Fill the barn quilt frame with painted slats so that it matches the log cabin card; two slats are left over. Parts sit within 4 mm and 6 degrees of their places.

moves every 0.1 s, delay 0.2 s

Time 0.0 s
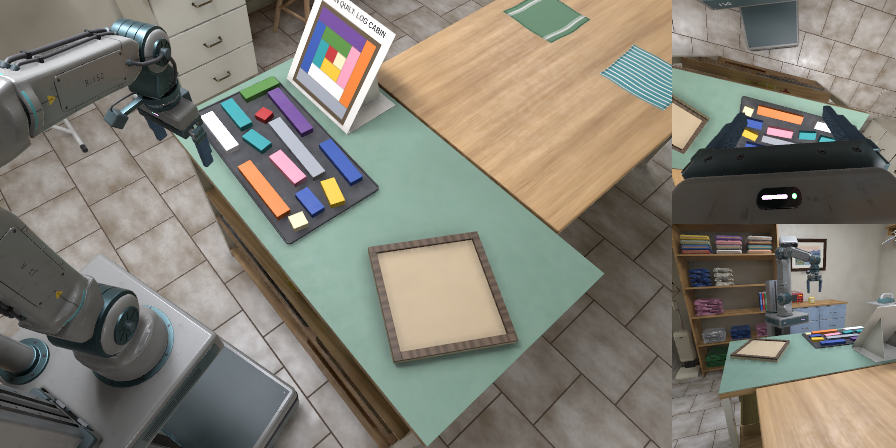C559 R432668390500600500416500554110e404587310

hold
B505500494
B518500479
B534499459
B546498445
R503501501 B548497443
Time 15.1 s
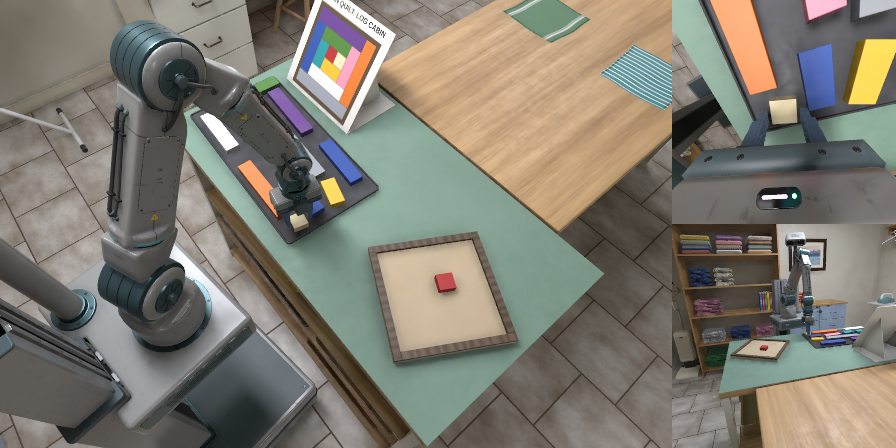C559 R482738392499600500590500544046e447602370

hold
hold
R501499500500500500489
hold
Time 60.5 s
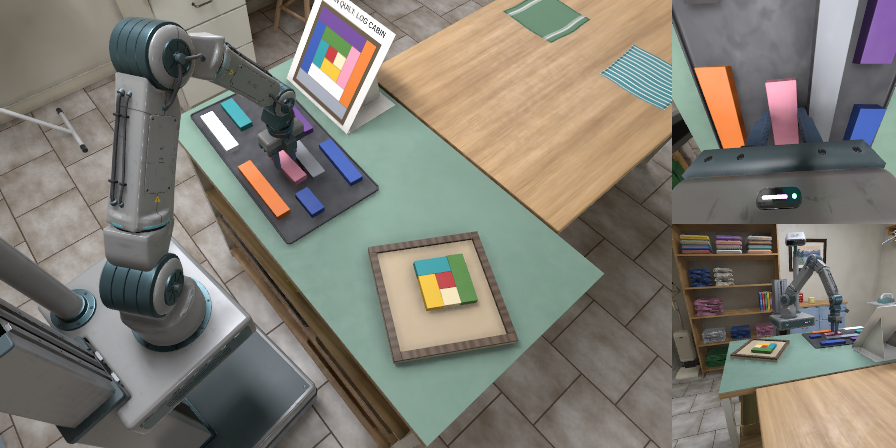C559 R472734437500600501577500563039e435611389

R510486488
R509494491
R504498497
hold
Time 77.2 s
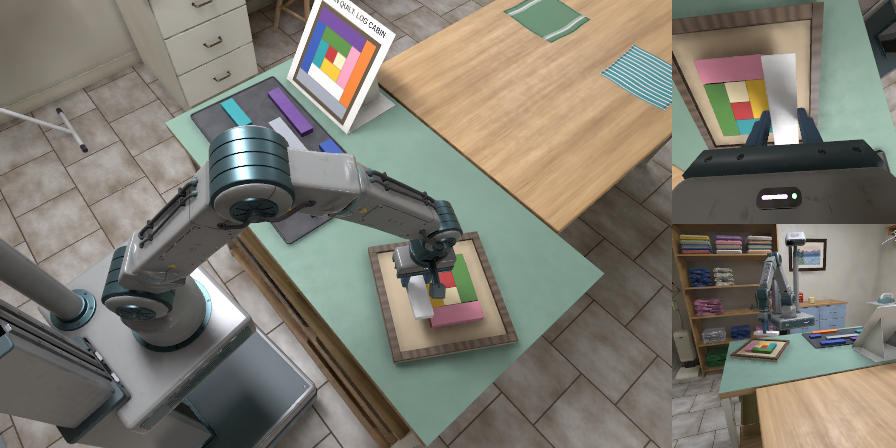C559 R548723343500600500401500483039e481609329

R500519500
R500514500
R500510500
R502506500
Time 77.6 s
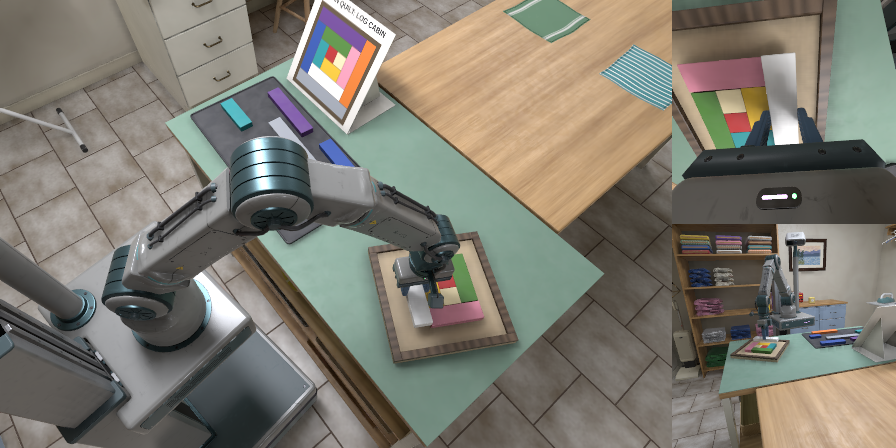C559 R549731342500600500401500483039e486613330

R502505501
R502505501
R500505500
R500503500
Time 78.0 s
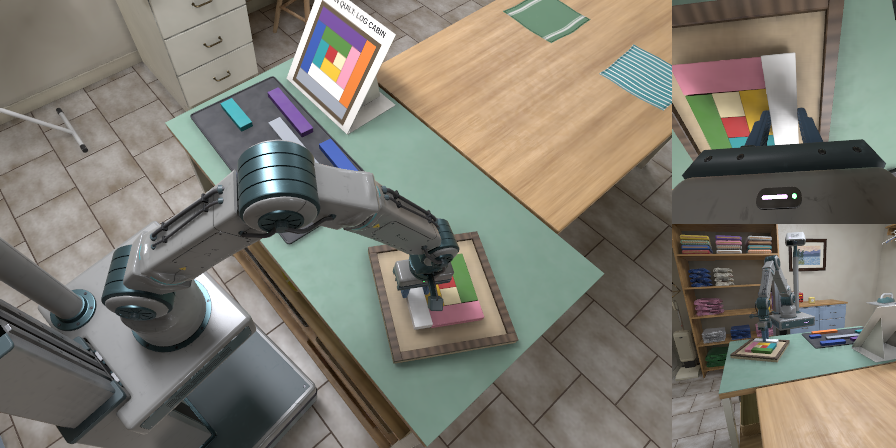C559 R549734342500600500401500483039e487615330

R500502500500500500514
R500500500500500501503
R500500500
hold
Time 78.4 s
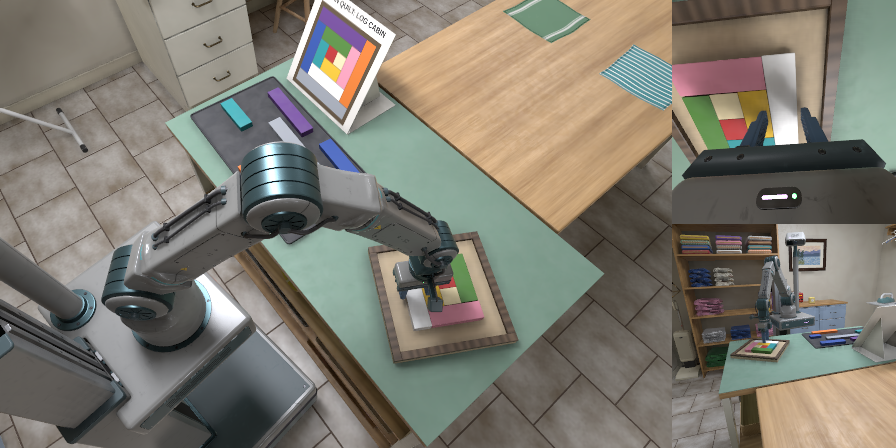C559 R549735342499600499401499483042e488615330

hold
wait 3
R499487501
R498476505
R492474519500498499500
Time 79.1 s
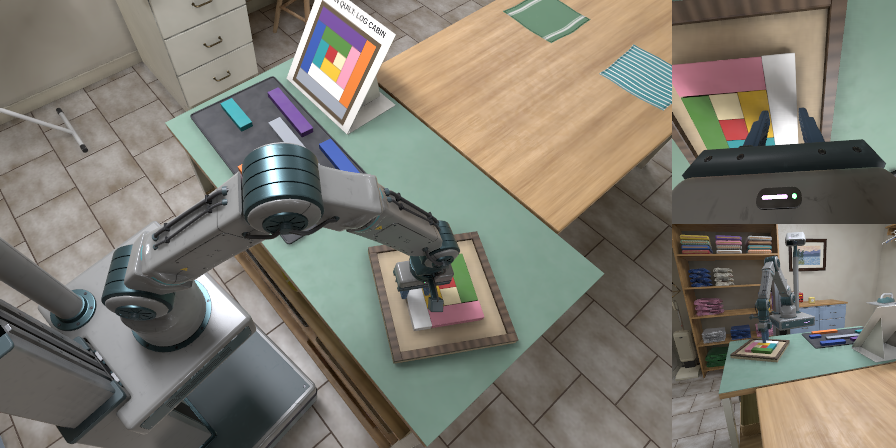C559 R549735342499600500401499483042e488616330

R485482536500497500506
R480489548500495500500
R479493551500494500500
R479495551500493500500
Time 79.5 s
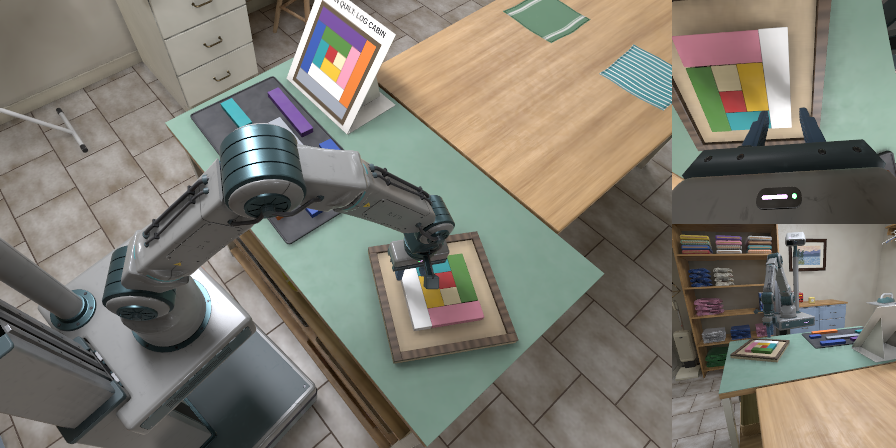C559 R544725355500600500402500479048e481609335

R479496551500493501500
R479497551500494500500
R479497551500494500500
R479498552500493500500
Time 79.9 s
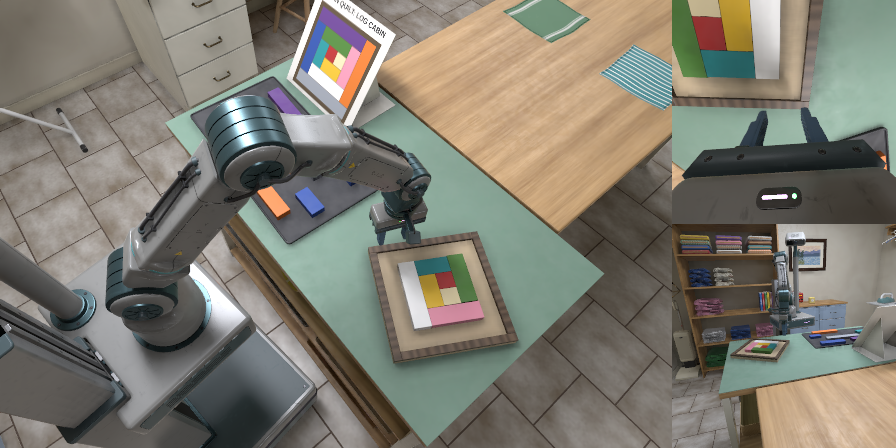C559 R536723377500600499405500470048e477608344

R479500551501493500500
R479502551501494500500
R479502551500494500500
R479503552500493500500
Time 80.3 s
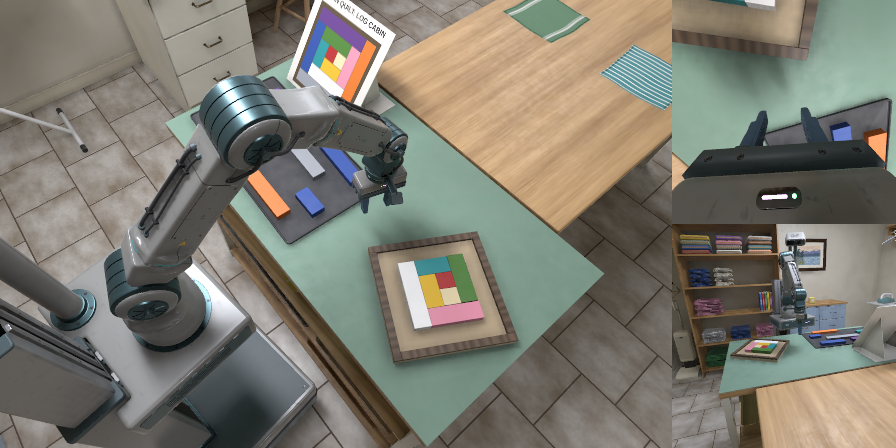C559 R528723395500600500408500462048e476609351

R478505551500493501500
R479505550500494500500
R479505550500494500500
R479506551501494500500
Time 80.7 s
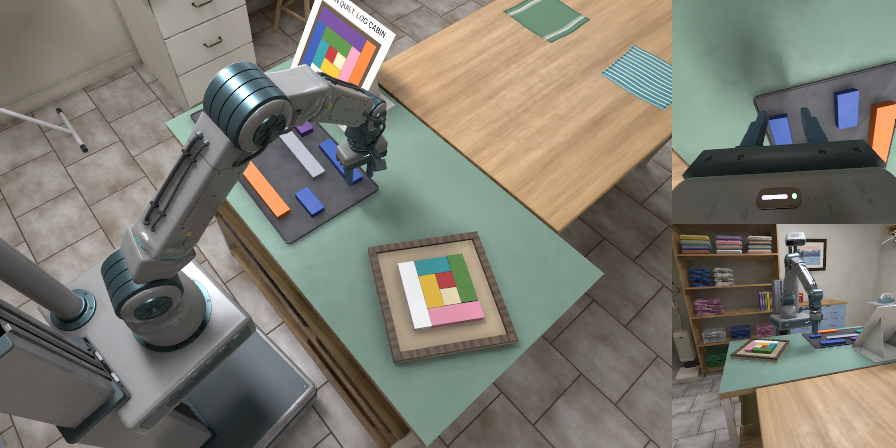C559 R518725419500600499412499452048e474614365

R480508547501494500500
R485512536500496500500
R490514524500498500500
R496510511
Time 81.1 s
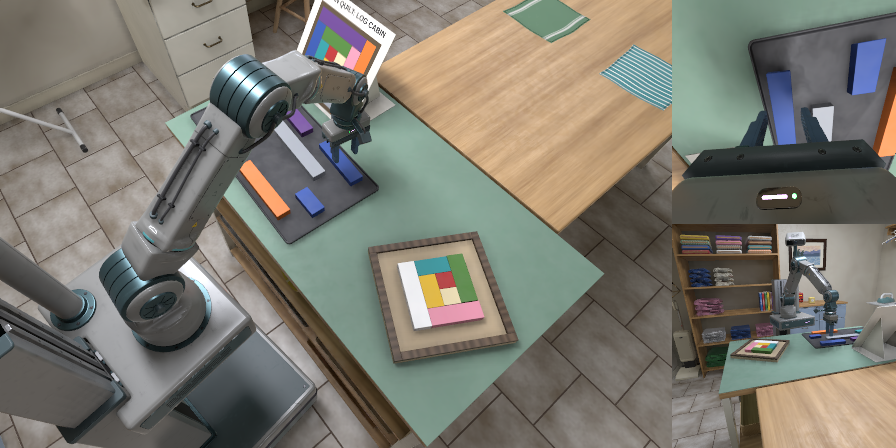C559 R510728438500600499416499445048e473620377

R499503503
hold
hold
R500508499500499500500
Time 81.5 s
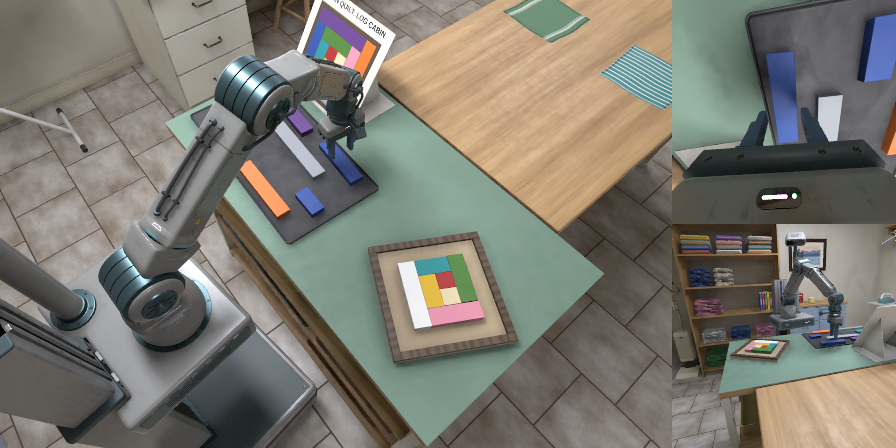C559 R509731441500600499416499445048e474622379

R500515497
R500518497
R500514498
R500509500
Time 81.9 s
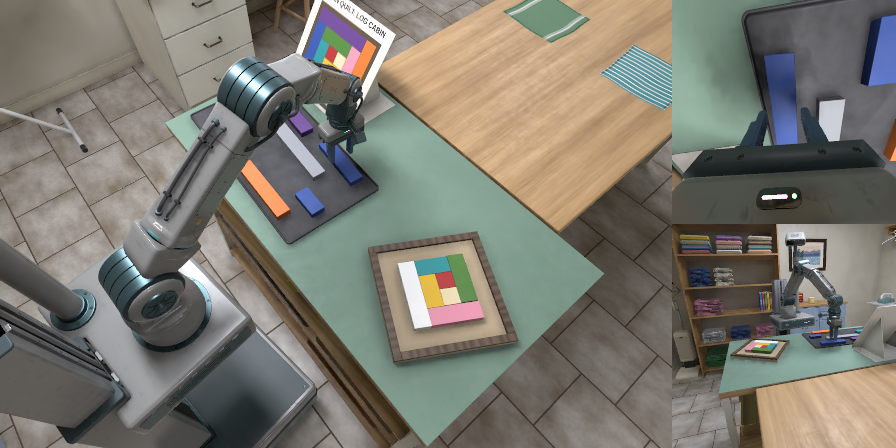C559 R509736440500600499417499445048e475624380

R499505501
hold
hold
R500500499500500500487
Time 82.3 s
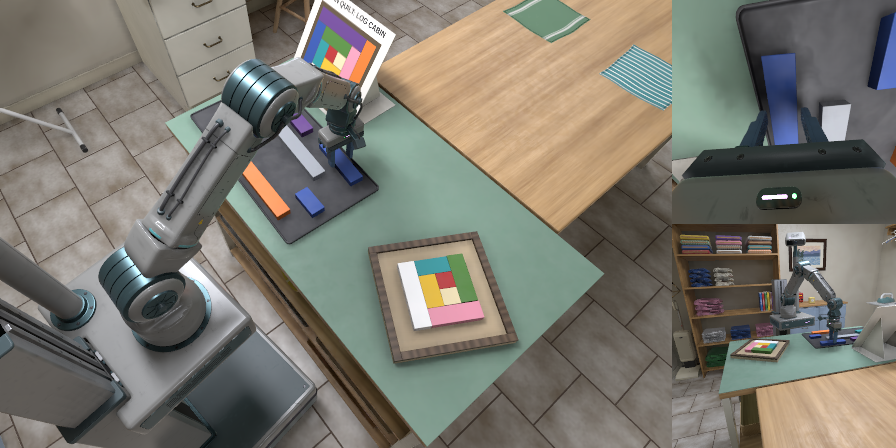C559 R509738441500600499417499444048e475626381

hold
hold
hold
R501500500
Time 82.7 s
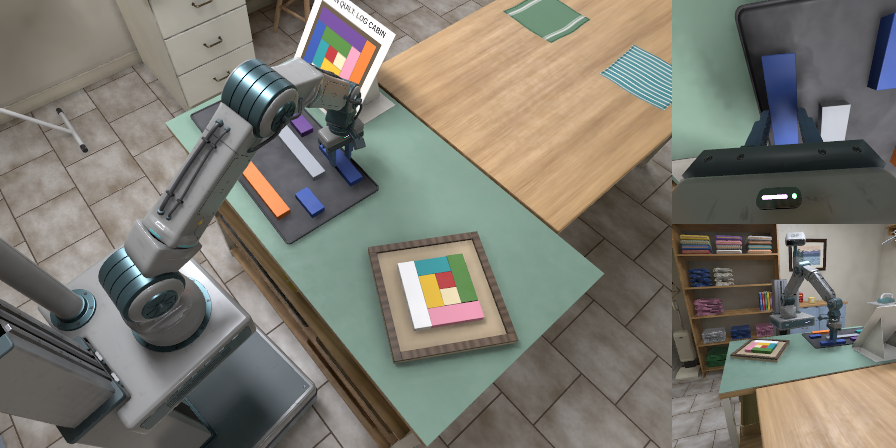C559 R509738440500600499417499444039e475626381

R501500500500500500495
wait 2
R500492500
R500484500
R500477499
R502475497
R506479491
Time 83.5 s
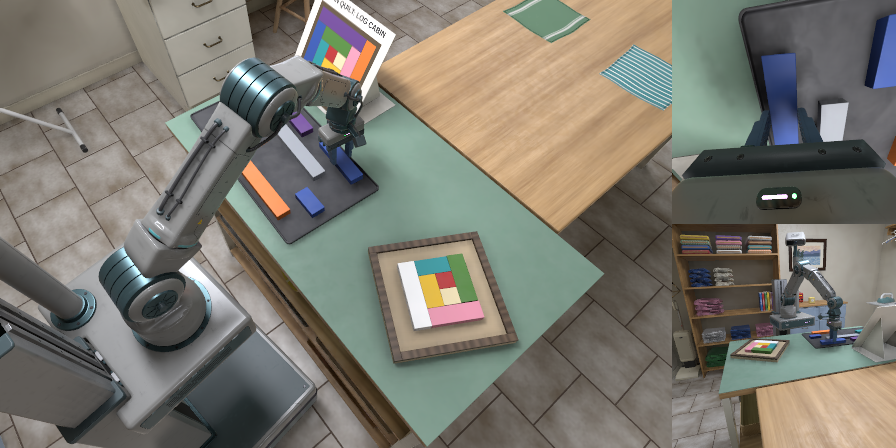C559 R509734440500600499417499444039e474623379

R510486487
R507493490
R503498496
hold
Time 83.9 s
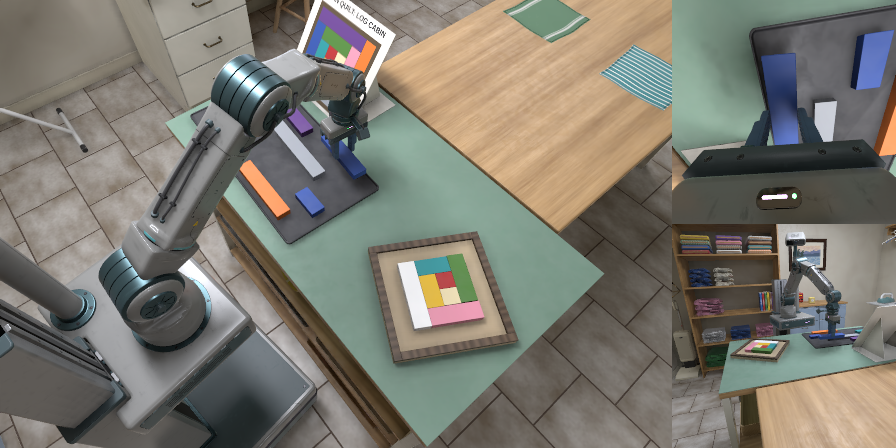C559 R512727437500600500417500445039e474619375

R499500500
R501499499
R507496491500505500500
R513494482500510500500
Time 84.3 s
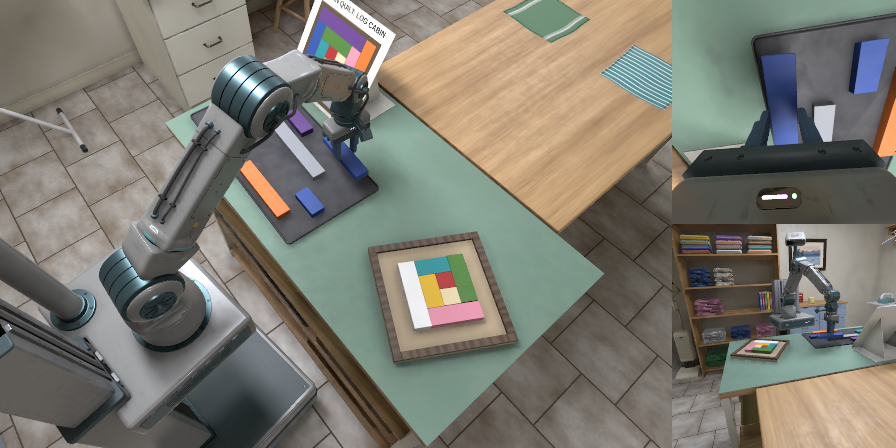C559 R512726436500600499417499444039e474619375

R516493477500515500500
R515494479500518500500
R514495481500519500500
R514495481500519500500
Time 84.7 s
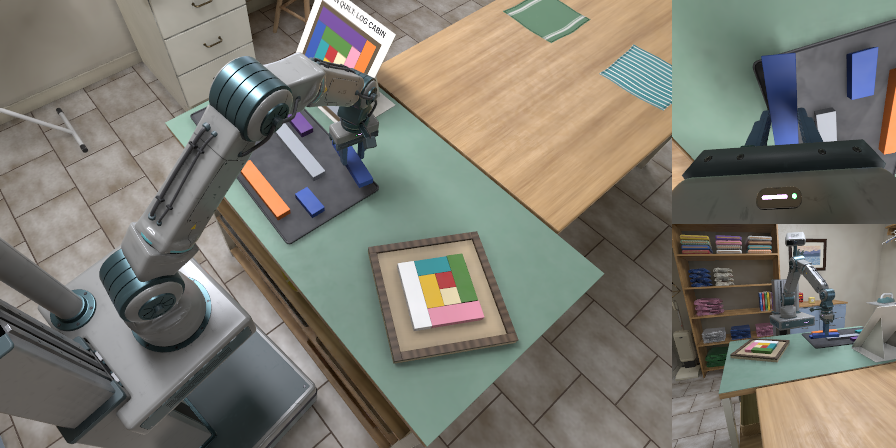C559 R518724428500600500408500462039e474617371

R514495480500519500500
R514494481500519500500
R514495481500519500500
R514495481500519500500
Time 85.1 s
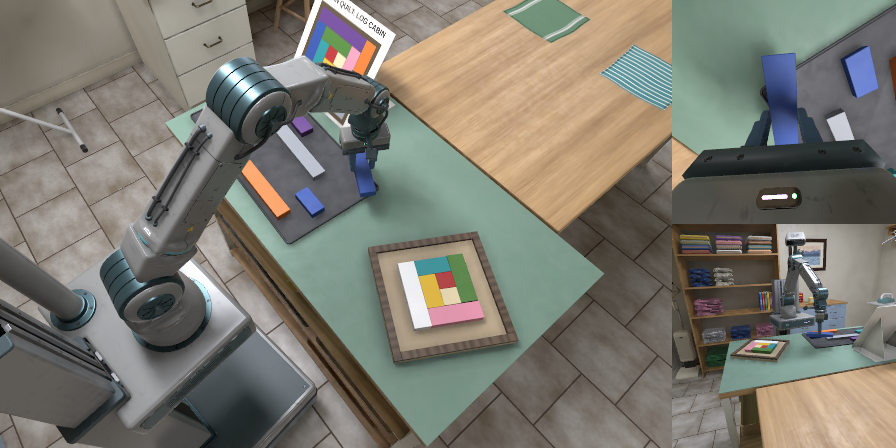C559 R524722420500600500401500489039e474614367

R514496481500520500500
R514496480499520500500
R514496480499519500500
R514496481500519500500
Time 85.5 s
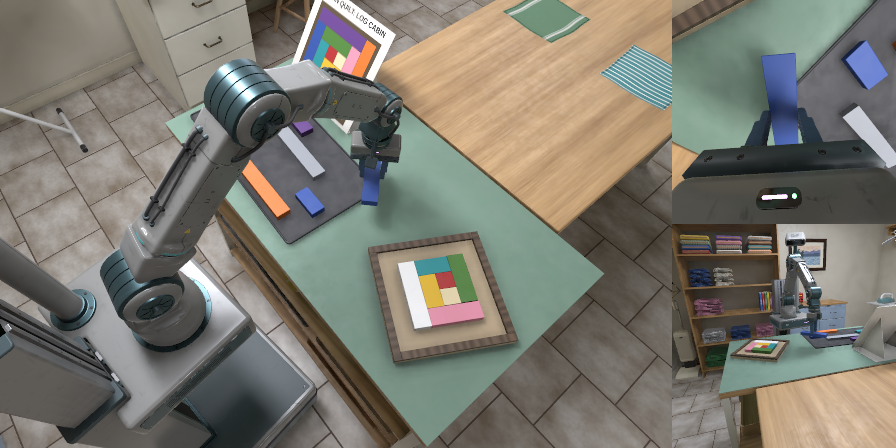C559 R529720412500600500402500518039e474613365

R514496481500519500500
R514496481500519500500
R514497480500519500500
R514497480500519500500
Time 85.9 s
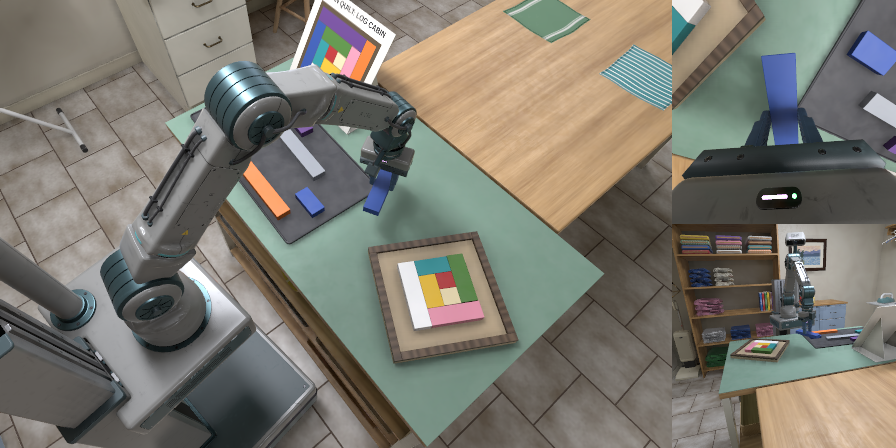C559 R535719404500600499410500544039e475613363

R514497480500519500500
R514497481500519500500
R514498481500519500500
R514498481500519500500
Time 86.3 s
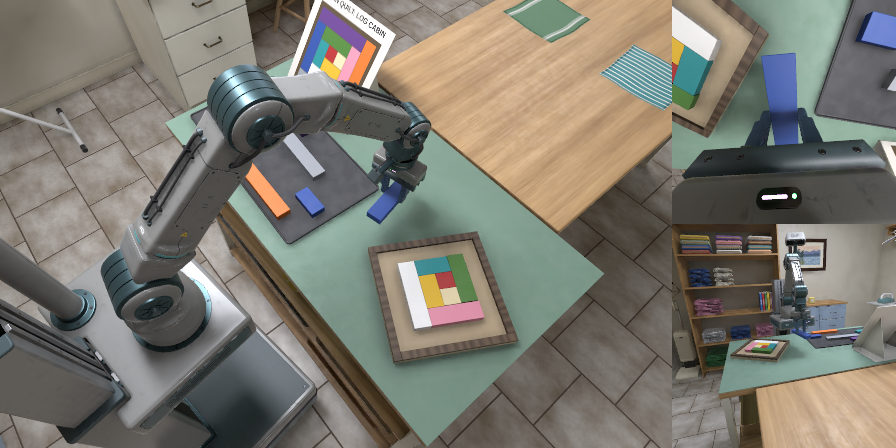C559 R540718397499600500424500565039e476612361

R514498480500519500500
R514498480500519500500
R514498481500519500500
R514498481500519500500
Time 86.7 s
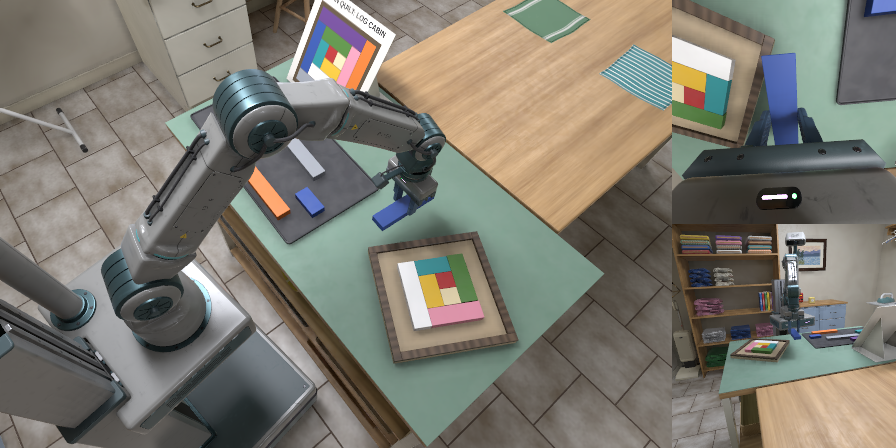C559 R547717388499600500447500585039e478613359

R514499480500520500500
R515499479500519500500
R515500480500515500500
R514500481500510500500
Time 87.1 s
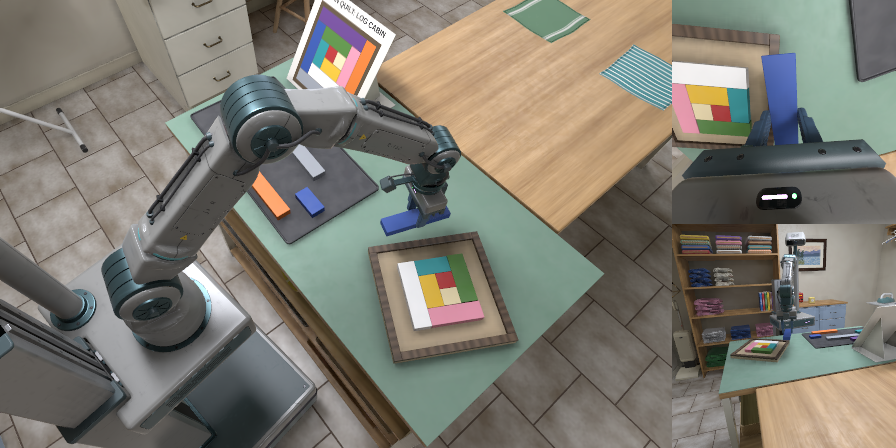C559 R553716379499600500473500596039e480615358

R509499487500506499500
hold
hold
hold
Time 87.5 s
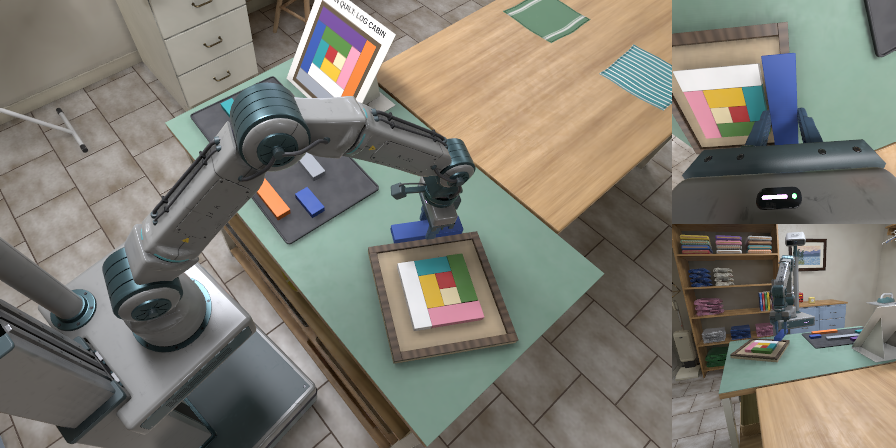C559 R557716374500600500483500599039e482616356

R504507495
R508514491500499501500
R509522490
R506525493
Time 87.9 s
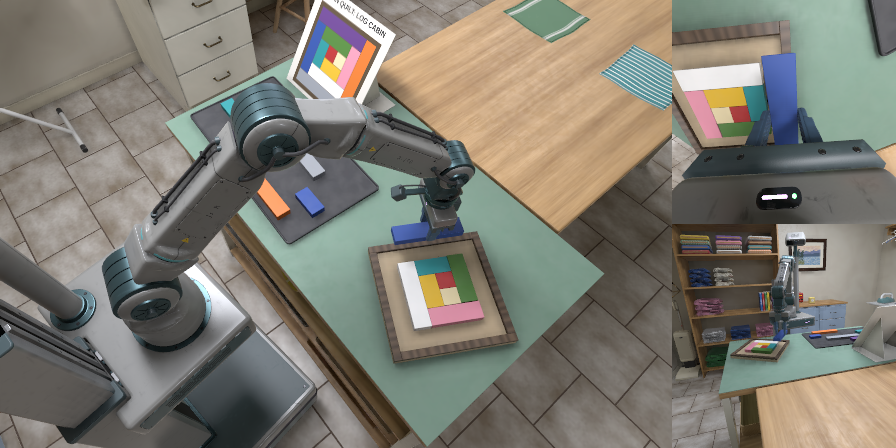C559 R558718373500600500483500599039e482616356

R502525496
R500521499
R500517500
R500512500
